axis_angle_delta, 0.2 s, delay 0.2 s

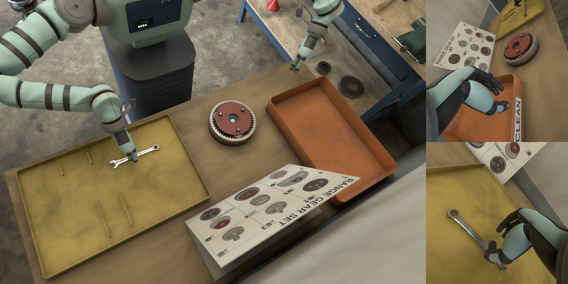R 450 -243 44, 0 0 -100, 100 1 0, 13, tips 14 22 91, 14 57 92, 5 37 62. L 430 386 168, 1 0 -100, -64 77 0, 20, tips 12 -23 104, 20 -55 106, 6 -56 105. Base. Camera 828 -257 890, -32 29 -90, 47 88 12

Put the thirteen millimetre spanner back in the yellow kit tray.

right position: 0.0 0.0 7.2; rotation: -0.02 0.98 -0.18 0.2; gripper: 1.3; thumb: 0.0 0.0 0.0; index: 0.0 0.0 0.0; middle: 0.0 0.0 0.0
left position: 0.0 0.0 0.0; thumb: 0.0 -0.1 0.0; index: 0.0 0.0 0.0; middle: 0.0 0.0 0.0
base: 0.0 0.0 0.0
